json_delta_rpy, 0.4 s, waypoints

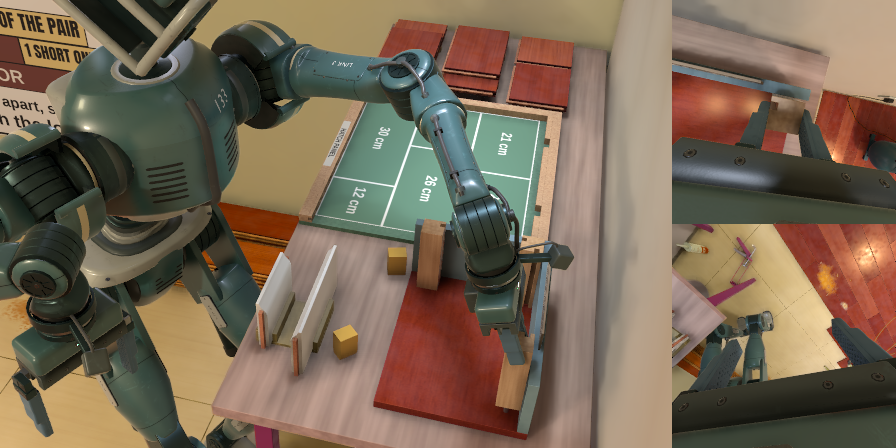R 342 -370 239, 0 0 -100, 0 -100 0, 110. L 654 91 160, 32 14 -94, 43 -90 1, 35. Base. Camera 958 -643 1012, -50 58 -65, 76 65 0

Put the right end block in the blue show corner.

{"right": {"position": {"x": -0.1, "y": 0.0, "z": 0.0}}, "left": {"position": {"x": -0.1, "y": -0.3, "z": -8.8}, "rotation": {"roll": 0.4, "pitch": 0.2, "yaw": 0.0}, "grip": 0.00}, "base": {"forward": 0.0, "left": -0.1, "turn_left": 0.0}}
